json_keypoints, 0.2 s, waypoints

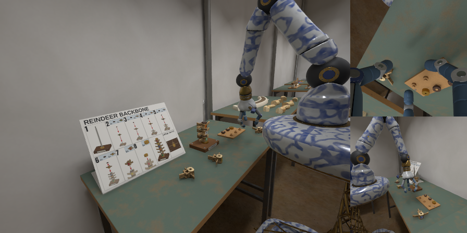R 371 -80 875, 2 -28 -96, 95 30 -7, 63, tips 0 -38 147, 33 19 147, -37 21 147. Base. Camera -63 756 1168, 78 -58 -26, -61 -79 -8
{"arm": {"points": [369.0, -46.3, 990.2, 331.7, -92.4, 877.9, 410.8, -67.8, 872.2], "thumb": [0.0, -38.0, 146.5], "index": [33.2, 19.0, 146.9], "middle": [-36.5, 21.3, 146.9]}, "base": [0.0, 0.0, 0.000]}

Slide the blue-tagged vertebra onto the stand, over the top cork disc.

{"arm": {"points": [377.7, -106.8, 972.7, 337.4, -156.9, 863.6, 411.2, -126.4, 852.2], "index": [32.9, 18.8, 146.9], "middle": [-33.6, 19.0, 146.9]}, "base": [0.3, 0.0, 0.000]}
